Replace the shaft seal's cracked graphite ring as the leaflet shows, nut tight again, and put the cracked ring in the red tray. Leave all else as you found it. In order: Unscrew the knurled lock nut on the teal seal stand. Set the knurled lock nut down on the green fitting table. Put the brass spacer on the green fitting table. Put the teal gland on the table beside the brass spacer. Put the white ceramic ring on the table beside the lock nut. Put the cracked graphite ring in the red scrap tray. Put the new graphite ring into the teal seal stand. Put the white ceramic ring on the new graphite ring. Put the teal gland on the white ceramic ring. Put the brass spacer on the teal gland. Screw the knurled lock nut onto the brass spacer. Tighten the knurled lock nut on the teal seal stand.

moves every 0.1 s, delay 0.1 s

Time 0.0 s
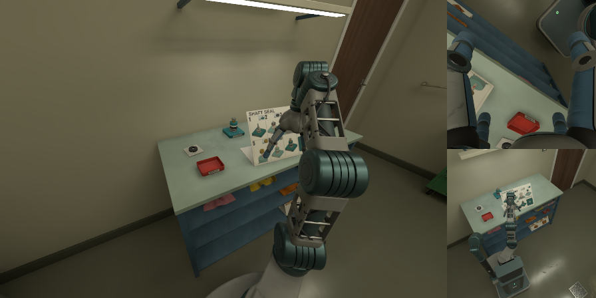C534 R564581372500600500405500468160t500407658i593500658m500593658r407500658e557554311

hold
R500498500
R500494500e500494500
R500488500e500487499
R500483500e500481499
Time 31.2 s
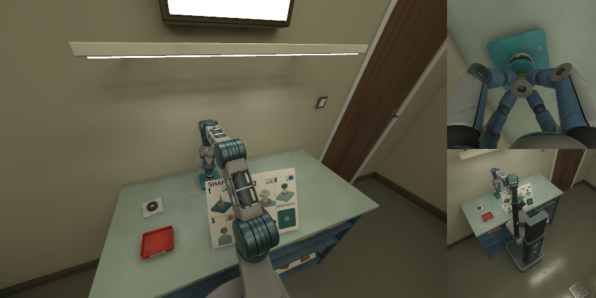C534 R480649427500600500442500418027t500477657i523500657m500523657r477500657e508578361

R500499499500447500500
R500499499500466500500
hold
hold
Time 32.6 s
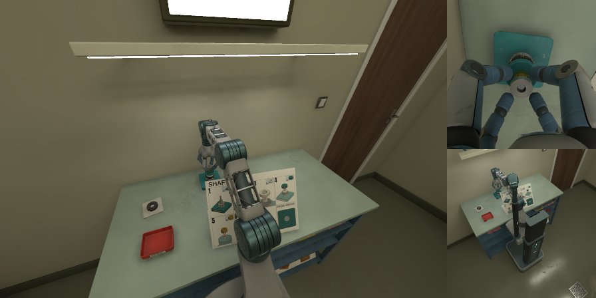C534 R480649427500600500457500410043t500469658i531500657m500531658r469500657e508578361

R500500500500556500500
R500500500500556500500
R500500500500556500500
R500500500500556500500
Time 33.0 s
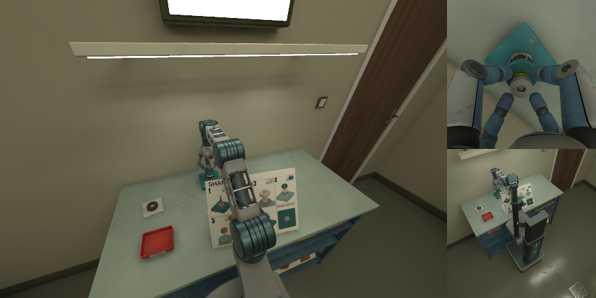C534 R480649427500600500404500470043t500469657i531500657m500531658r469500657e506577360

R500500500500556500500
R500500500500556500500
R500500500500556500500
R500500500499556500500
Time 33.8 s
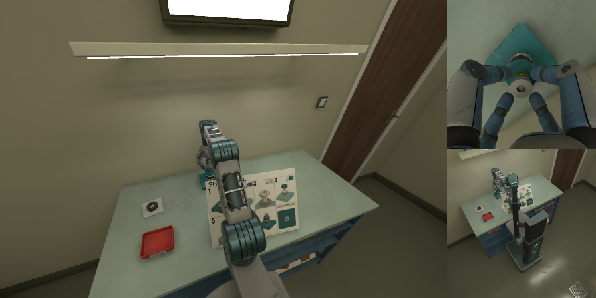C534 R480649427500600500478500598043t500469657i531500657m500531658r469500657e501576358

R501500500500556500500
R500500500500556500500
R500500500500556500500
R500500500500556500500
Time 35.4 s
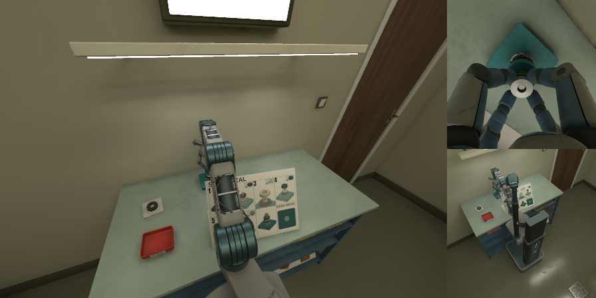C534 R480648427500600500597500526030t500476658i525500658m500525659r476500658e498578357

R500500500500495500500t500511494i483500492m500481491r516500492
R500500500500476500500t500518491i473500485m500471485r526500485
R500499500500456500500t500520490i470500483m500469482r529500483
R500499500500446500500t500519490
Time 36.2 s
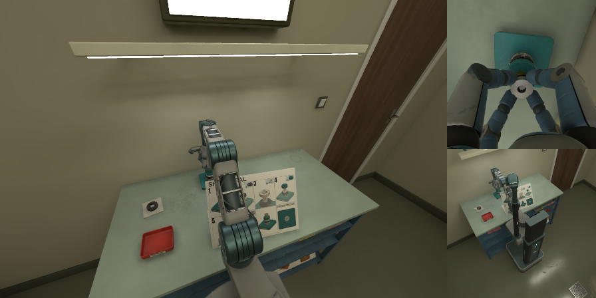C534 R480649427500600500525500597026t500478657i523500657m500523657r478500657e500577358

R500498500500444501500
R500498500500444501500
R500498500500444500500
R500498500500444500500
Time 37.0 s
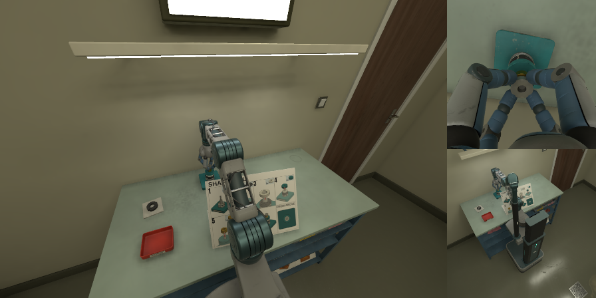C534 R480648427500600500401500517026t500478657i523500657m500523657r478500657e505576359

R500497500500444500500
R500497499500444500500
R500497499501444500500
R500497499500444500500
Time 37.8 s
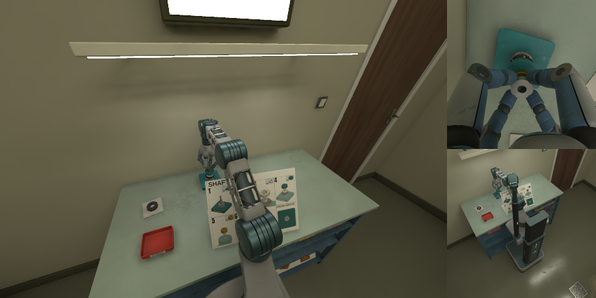C534 R480647427500600500490500401026t500478657i523500657m500523657r478500657e508578361

R500501500500488500500
hold
hold
hold
R501493500
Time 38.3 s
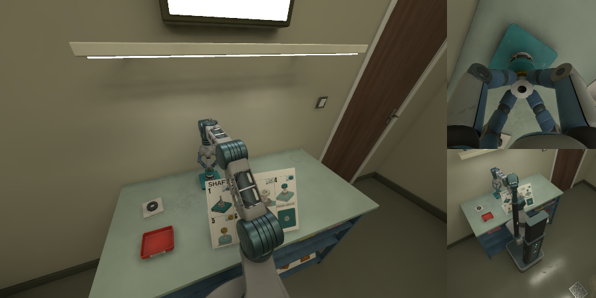C534 R480647427500600500510500400026t500478657i523500657m500523657r478500657e509579361

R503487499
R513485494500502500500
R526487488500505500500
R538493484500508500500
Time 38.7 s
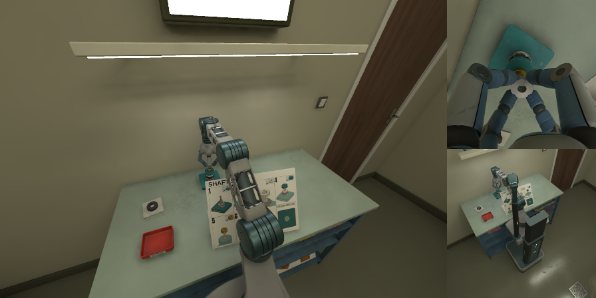C534 R482643426500600500509500400026t500478657i523500657m500523657r478500657e511577360

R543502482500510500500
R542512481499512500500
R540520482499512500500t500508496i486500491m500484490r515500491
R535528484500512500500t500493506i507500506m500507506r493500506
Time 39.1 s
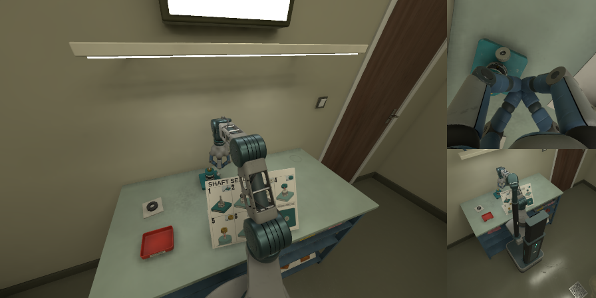C534 R499644419500600500494500400002t500489651i510500651m500510651r490500651e523568352

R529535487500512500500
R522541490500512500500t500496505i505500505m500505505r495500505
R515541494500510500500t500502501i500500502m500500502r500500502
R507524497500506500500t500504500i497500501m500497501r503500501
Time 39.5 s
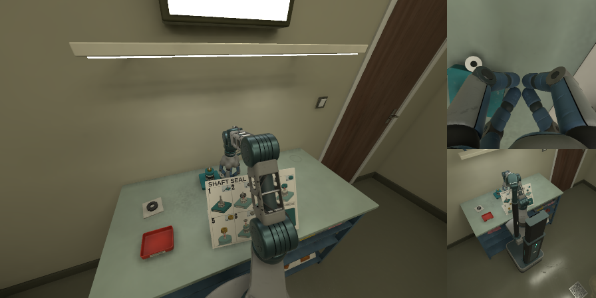C534 R511659413500600500477500403014t500483657i515500656m500516657r485500657e530566349

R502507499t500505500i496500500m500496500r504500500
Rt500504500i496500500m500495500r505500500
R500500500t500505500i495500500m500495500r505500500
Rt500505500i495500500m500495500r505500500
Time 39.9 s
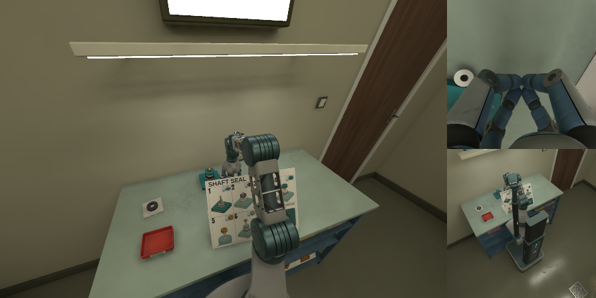C534 R513665413500600500471500404006t500488658i513500657m500513658r488500658e530567351

R499501501t500490499i509500499m500509499r491500499
R498502505500501500500t500482500i521500499m500521499r479500499
R497505508500503500500t500476500i526500499m500528499r472500499
R497506510500504500500t500479500i522500500
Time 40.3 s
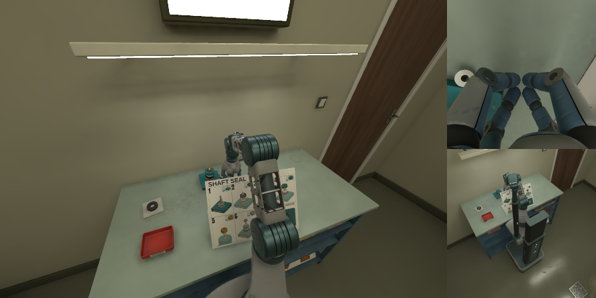C534 R513665414500600500471500404020t500480658i519500658m500519658r481500658e530567352

R497506510500504500500
R497505510500504500500
R496505509500504500500
R497506509501505500500
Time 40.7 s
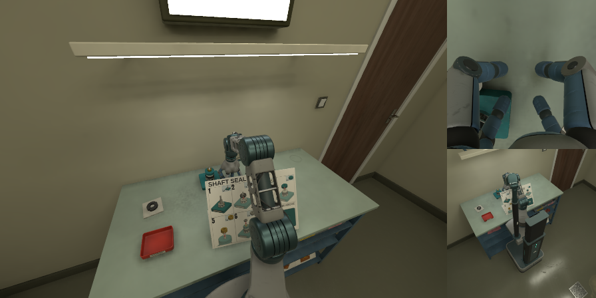C534 R511668418500600500466500406061t500460658i541500658m500540658r460500658e528570355

R497506510501505500500
R497506510500505500500
R496505509500504500500
R497505509501503500500
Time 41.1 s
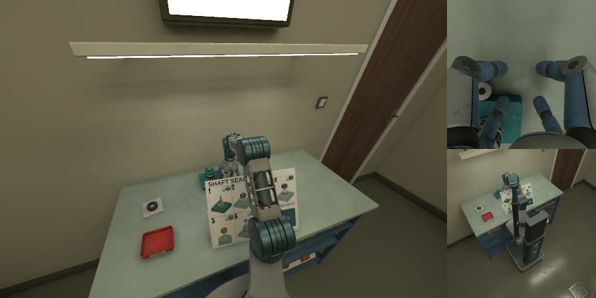C534 R510670422500600500459500409062t500459658i541500658m500541658r459500658e526574359

R498505508501502500500
hold
R499501501
R499499500500500500500
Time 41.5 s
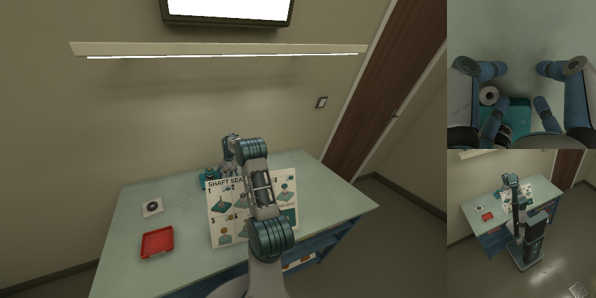C534 R509672425500600500456500410062t500459658i541500658m500541658r459500658e525576361

hold
R500500500
hold
R499501502
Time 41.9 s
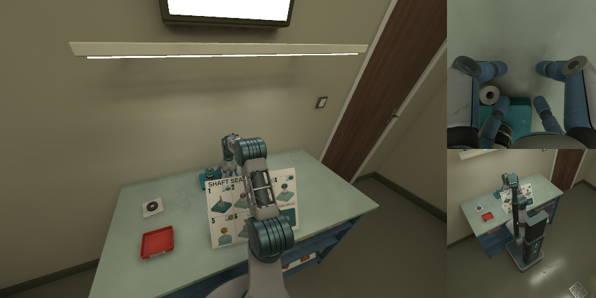C534 R509672425500600500456500410062t500459658i541500658m500541658r459500658e525576361

R497502505
R497502507
R497500508
R498500507
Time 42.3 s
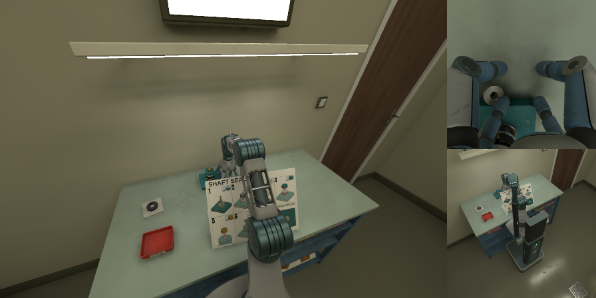C534 R508673427500600500456500410062t500459658i541500658m500541658r459500658e524578363

R498500507
R498500507
R498501507r499500500
R498501507
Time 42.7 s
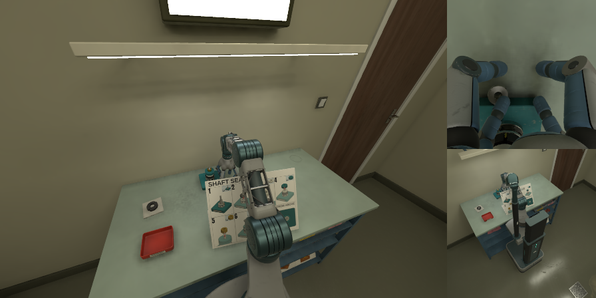C534 R507673430500600500456500410062t500459658i541500658m500541658r460500657e523580365

R498501506
R498499507
R498499508
R498500508
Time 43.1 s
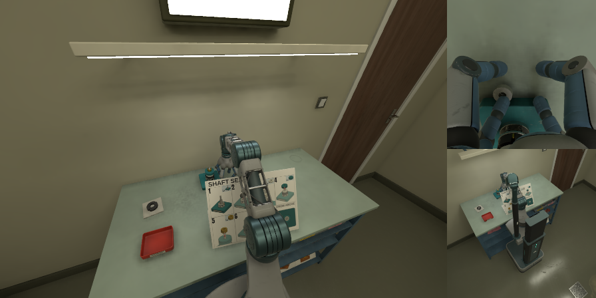C534 R506673433500600500456500410062t500459658i541500658m500541658r459500657e522582367

R498499508
R498499509
R497498510
R498498510
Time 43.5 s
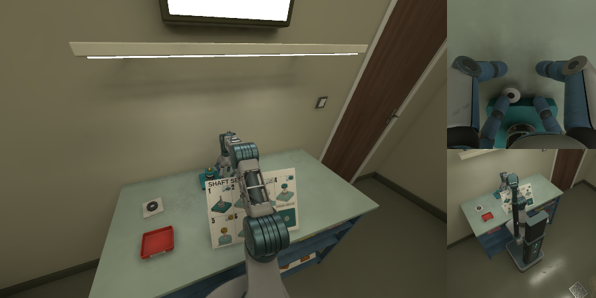C534 R505672437500600500456500410062t500459658i541500658m500541658r459500657e521586369

R498499508
R498500505
hold
hold
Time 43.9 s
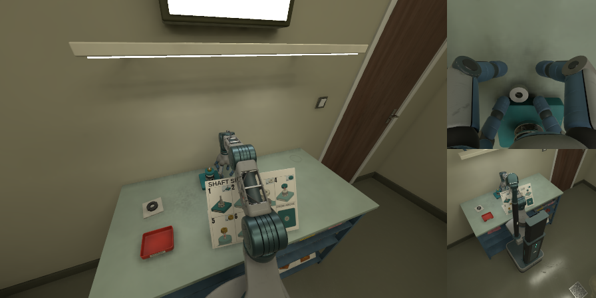C534 R504672439500600500456500410062t500459658i541500658m500541658r459500657e520589371

R501500500
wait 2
R499502502
R499505503
R499507502
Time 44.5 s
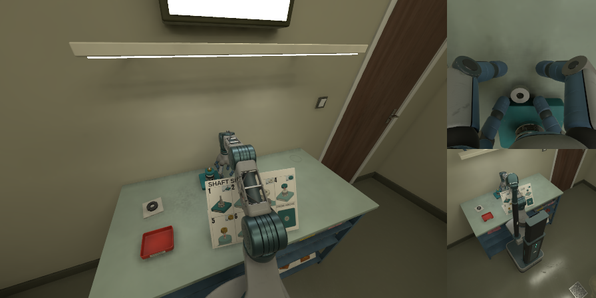C534 R504673440500600500456500410062t500459658i541500658m500541658r459500657e520590371

R499507501
R500507500
R500507500
R500505500
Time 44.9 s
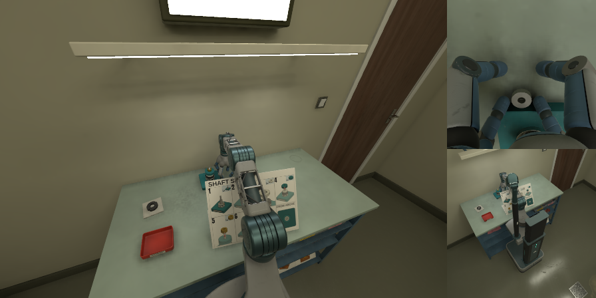C534 R504676440500600500456500410062t500459658i541500658m500541658r459500657e519592372

R500503500
hold
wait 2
Rt500506500i494500500m500494500r505500500
hold
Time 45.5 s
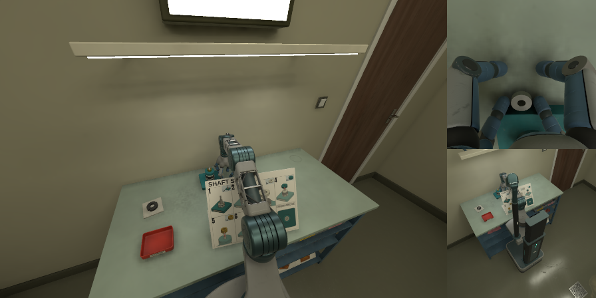C534 R504677440500600500456500410062t500459658i541500658m500541658r459500657e519592373

Rt500505500i494500500r505500500
Rt500502499i497500499m500497499
Rt500505498i493500498m500492498r507500498
Rt500501500i499500500m500498500r502500500
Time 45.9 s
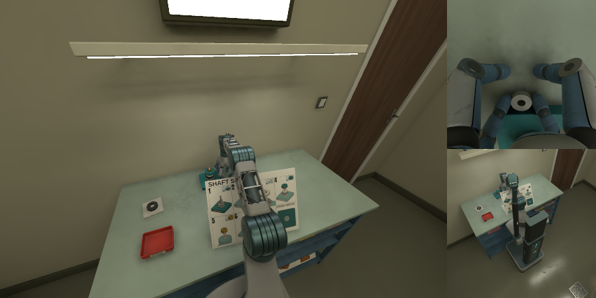C534 R504677440500600500456500410051t500465658i535500658m500536658r464500657e519592373

Rr502500500
Rt500498501
hold
Rt500502500i499500500r501500500
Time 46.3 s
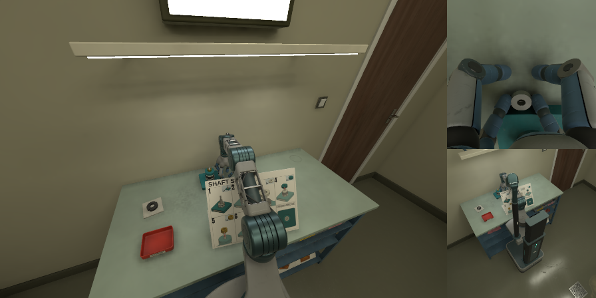C534 R504677440500600500456500410049t500466657i533500657m500535658r465500658e519592373

R507499499t500503499i495500498m500494498r506500498
R516498498t500506498i491500497m500489497r510500497
R522498492t500505498i491500497m500489496
R521498484
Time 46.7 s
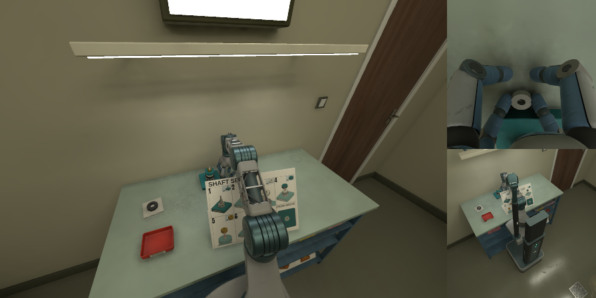C534 R508676440500600500456500410043t500471656i528500655m500533657r466500657e521591372

R516498478t500496501i506500502m500499500r502500500
R512499474t500496502r503500500
R510499473
R509499473t500499501r505500499
